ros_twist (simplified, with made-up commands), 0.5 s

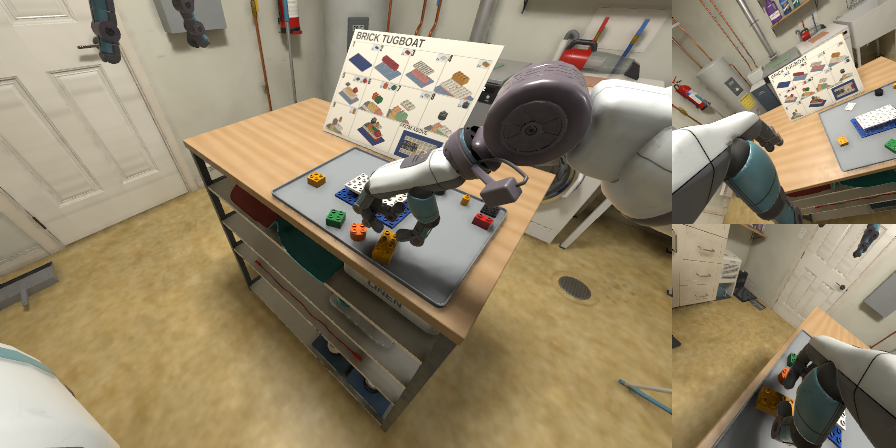R 571 106 45, 1 0 -100, 8 100 0, 10, tips 24 36 133, 26 78 135, 9 54 93. L 536 496 300, 0 0 -100, -100 0 0, 119, tips 21 14 152, 30 -130 154, 6 -130 154. Camera 254 39 361, 64 35 -69, 48 -88 0

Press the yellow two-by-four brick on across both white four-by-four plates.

right_twist: {linear: {x: 0.000, y: 0.000, z: -0.014}, angular: {x: 0.01, y: 0.00, z: 0.14}}
right_gripper: {position: 0.009}
right_thumb: {thumb_x: -0.001, thumb_y: -0.002, thumb_z: 0.003}
right_index: {index_x: -0.001, index_y: 0.007, index_z: 0.002}
right_middle: {middle_x: 0.000, middle_y: 0.000, middle_z: 0.006}
left_twist: {linear: {x: 0.000, y: 0.000, z: 0.000}, angular: {x: 0.00, y: 0.00, z: 0.00}}
left_gripper: {position: 0.119}
left_thumb: {thumb_x: 0.000, thumb_y: 0.000, thumb_z: 0.000}
left_index: {index_x: 0.000, index_y: 0.000, index_z: 0.000}
left_middle: {middle_x: 0.000, middle_y: 0.000, middle_z: 0.000}
